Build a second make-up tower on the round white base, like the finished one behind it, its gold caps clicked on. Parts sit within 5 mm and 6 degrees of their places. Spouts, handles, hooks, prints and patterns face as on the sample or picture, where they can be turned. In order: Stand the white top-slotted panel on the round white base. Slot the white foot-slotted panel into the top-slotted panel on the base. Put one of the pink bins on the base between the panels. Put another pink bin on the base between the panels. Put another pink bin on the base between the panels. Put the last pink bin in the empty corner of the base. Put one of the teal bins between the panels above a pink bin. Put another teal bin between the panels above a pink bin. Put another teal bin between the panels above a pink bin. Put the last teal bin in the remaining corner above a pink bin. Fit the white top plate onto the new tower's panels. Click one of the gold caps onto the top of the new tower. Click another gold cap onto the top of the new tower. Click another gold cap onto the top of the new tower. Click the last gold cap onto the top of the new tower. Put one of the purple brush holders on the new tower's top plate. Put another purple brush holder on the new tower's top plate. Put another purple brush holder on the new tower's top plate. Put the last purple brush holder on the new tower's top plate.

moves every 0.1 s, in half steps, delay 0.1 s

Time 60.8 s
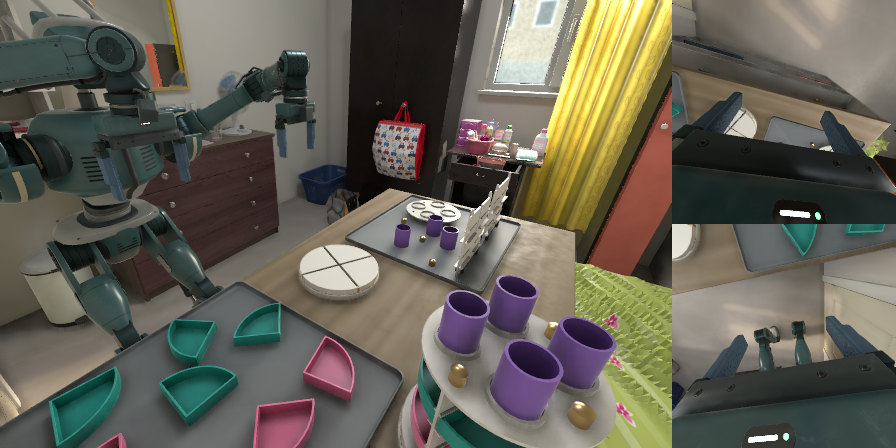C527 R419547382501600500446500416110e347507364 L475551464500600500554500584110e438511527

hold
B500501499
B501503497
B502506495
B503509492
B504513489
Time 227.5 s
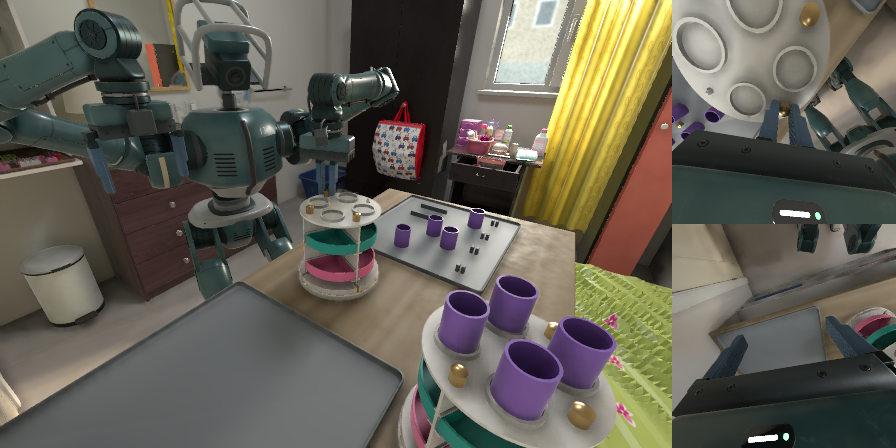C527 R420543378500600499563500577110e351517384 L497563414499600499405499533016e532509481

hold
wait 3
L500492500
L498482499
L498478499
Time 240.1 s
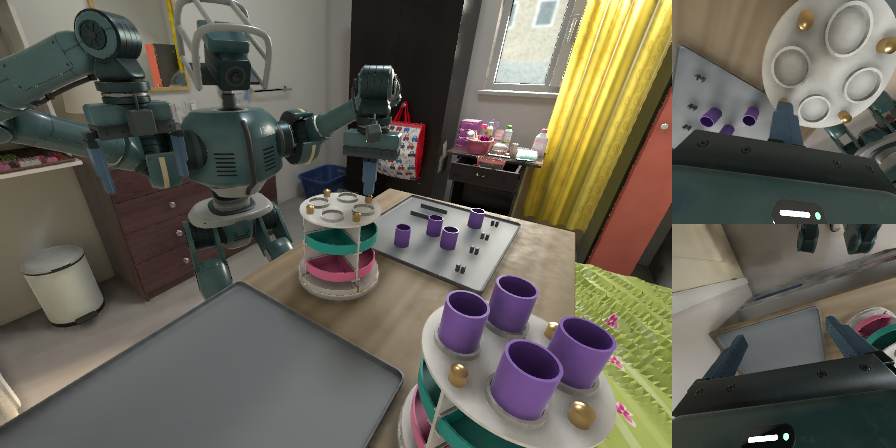C527 R420543378500600499563500577110e351517384 L520560406499600499405499532000e534513480

L506538499
L507548500
L507556500
hold
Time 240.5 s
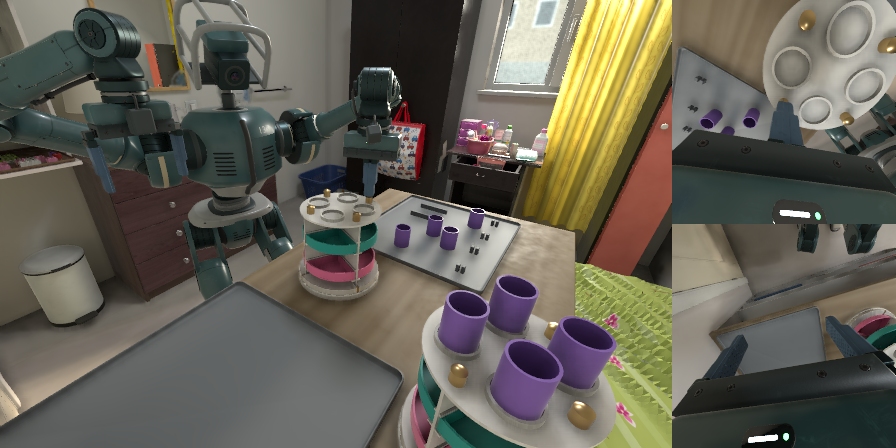C527 R420543378501600499563500577110e351517384 L521560406499600497405500532000e535513480

L506556501
hold
hold
L502524501
L499494502507500500540
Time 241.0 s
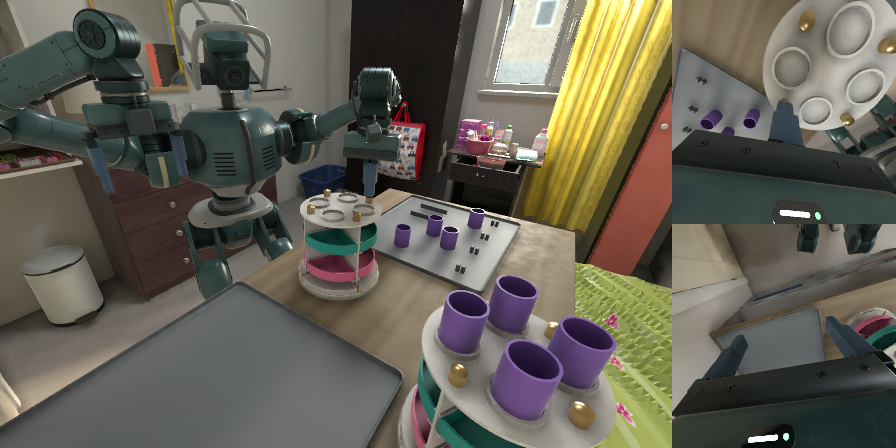C527 R420543378501600499563500577110e351517384 L521560406499600496405501532000e535514481

L499480502504500500540
L503472507500500500540
L516482520500500500540e504488519
L534496533500500500539
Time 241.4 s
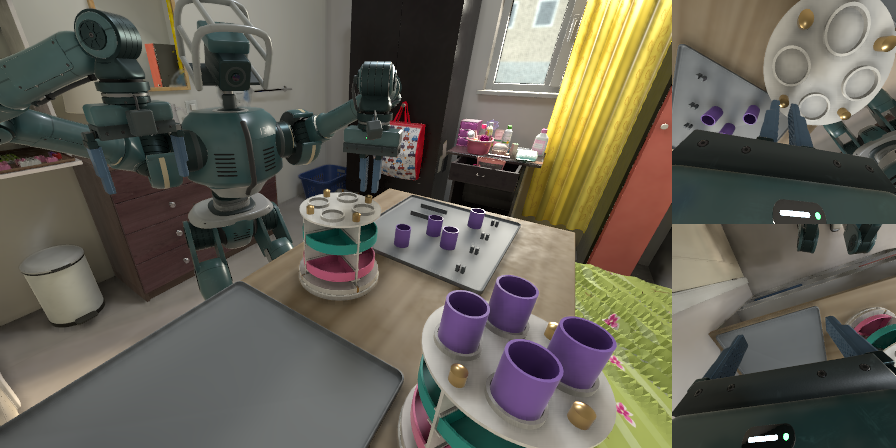C527 R420543378500600499563500577110e351517384 L521557407499600499405499532018e534512480

L551514551
L561532564
L562554563
L556572554
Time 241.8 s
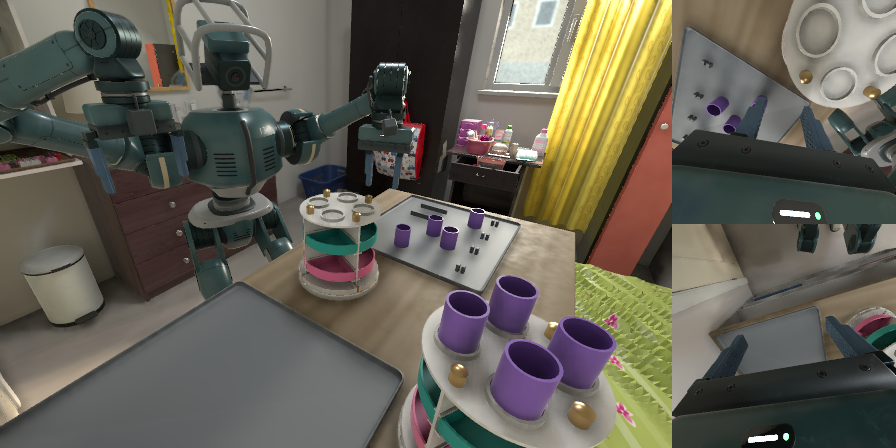C527 R420543378501600499563500577110e351517384 L530559417499600499405500532054e540514491

L550582545
L547586541e523538545
L545584538e518532539
L541578533
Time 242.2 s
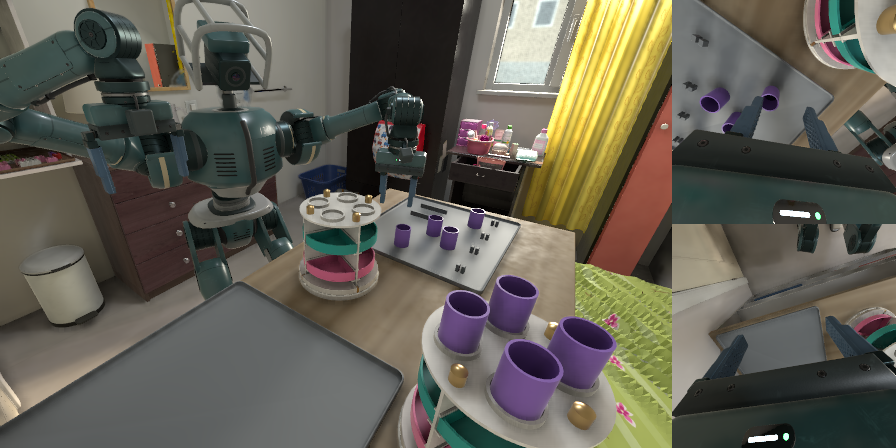C527 R420543378500600499563500577110e351517384 L542576427499600499405500532057e547523502

L532558525
L520538517
L511520509
hold
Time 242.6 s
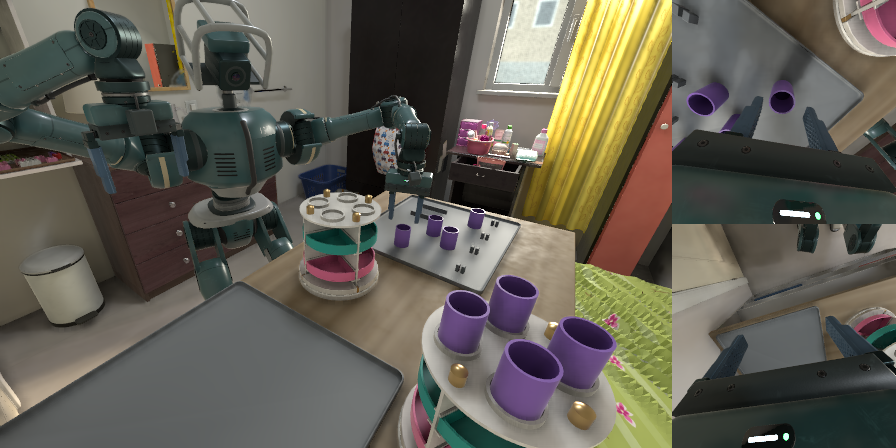C527 R420543378500600499563500577110e351517384 L549589433499600499405500532057e549529508

hold
hold
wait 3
L500512500
L500526500
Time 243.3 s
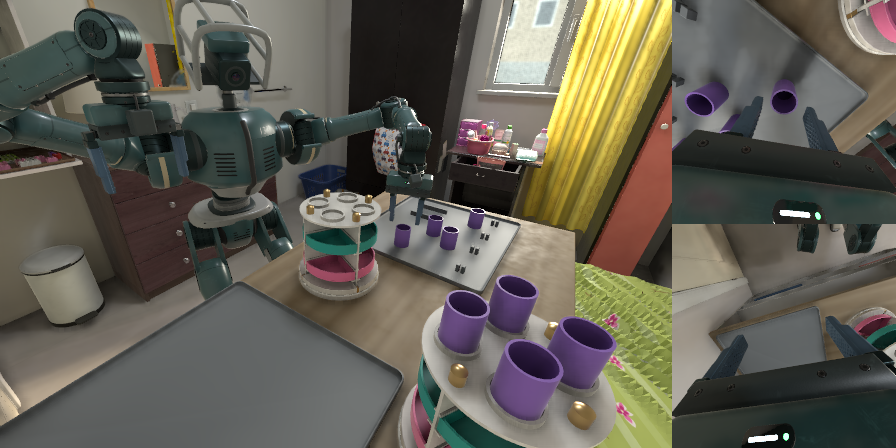C527 R420543378500600499563500577110e351517384 L549590433500600499405500532057e549529509

L500538500
L498540499
L500536500
L500530500500500500479
